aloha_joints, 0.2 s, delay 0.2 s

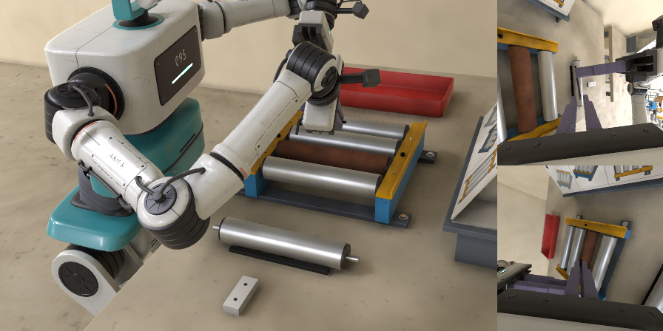R joints 76 35 -54 100 -76 79 -117, 459 -6 212, 0 71 -70, 0 -70 -71, 4. L joints 87 47 -65 115 114 -69 69, 393 23 229, 0 -70 -71, 0 -71 70, 16. Torso joints 280. Base. Camera 677 -1054 755, -31 80 -51, 95 32 -8
[1.520, 0.828, -1.140, 2.007, 1.990, -1.209, 1.202, 0.13, 1.326, 0.613, -0.944, 1.747, -1.324, 1.377, -2.043, 0.03, 0.280, 0.000, 0.000, 0.000]

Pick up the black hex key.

[1.493, 0.784, -1.175, 2.020, 1.922, -1.159, 1.234, 0.13, 1.326, 0.613, -0.943, 1.746, -1.324, 1.377, -2.043, 0.00, 0.280, 0.000, 0.000, 0.000]
